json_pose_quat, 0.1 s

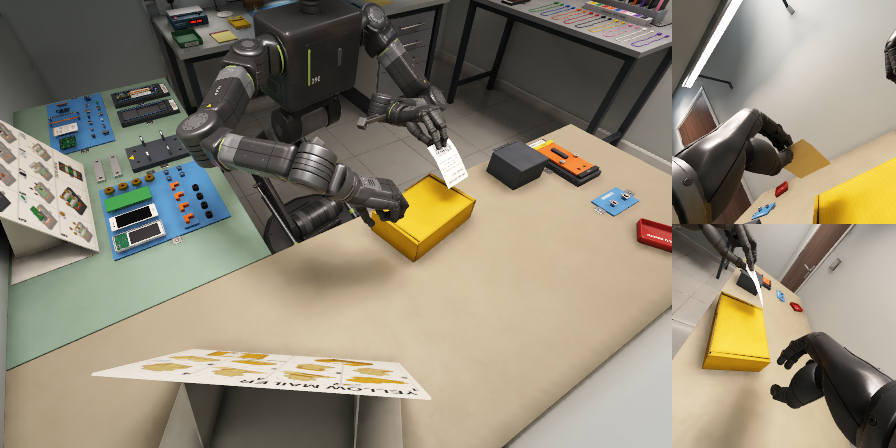R 600 -270 969, 10 19 -98, 45 87 21, 32, tips 15 23 125, 23 70 126, 6 71 126, -10 40 66, -21 39 60. L 533 -5 1001, 88 -2 -47, -47 2 -88, 0, tips 15 -40 123, 24 -50 125, 6 -51 124, -10 -42 56, -22 -41 51. Base. Camera 949 -694 1524, -52 44 -73, 65 76 -1
{"right": {"position": [0.600, -0.270, 0.969], "rotation": [0.026, 0.237, 0.966, 0.102], "gripper": 0.032, "thumb": [0.015, 0.023, 0.125], "index": [0.023, 0.070, 0.126], "middle": [0.006, 0.071, 0.126], "ring": [-0.010, 0.040, 0.066], "little": [-0.021, 0.039, 0.060]}, "left": {"position": [0.533, -0.005, 1.001], "rotation": [0.360, -0.597, 0.615, -0.368], "gripper": 0.000, "thumb": [0.015, -0.040, 0.123], "index": [0.024, -0.050, 0.125], "middle": [0.006, -0.051, 0.124], "ring": [-0.010, -0.042, 0.056], "little": [-0.022, -0.041, 0.051]}, "base": [0.000, 0.000, 0.000]}

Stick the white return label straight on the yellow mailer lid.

{"left": {"position": [0.538, -0.058, 0.998], "rotation": [0.362, -0.604, 0.608, -0.367], "thumb": [0.016, -0.054, 0.118], "index": [0.022, -0.043, 0.122], "middle": [0.006, -0.045, 0.121], "ring": [-0.011, -0.042, 0.057], "little": [-0.021, -0.040, 0.052]}}
